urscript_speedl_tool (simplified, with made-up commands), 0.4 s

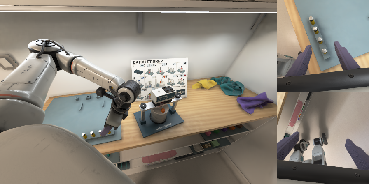R 393 230 6, 0 100 0, 53 0 -85, 128. L -157 415 237, -50 87 3, 6 0 100, 64. Base. Head 33 40. Camera 1358, 0 64 77, 100 0 0

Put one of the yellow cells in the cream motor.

right: speedl(in_tool([0.000, 0.000, 0.000, 0.00, 0.00, 0.00]), a=5)
right: rq_move(0)
left: speedl(in_tool([-0.015, 0.002, 0.027, -0.01, 0.00, 0.01]), a=5)
left: rq_move(199)
set_base([0.000, 0.000, 0.000])
set_head([0.00, 0.00])
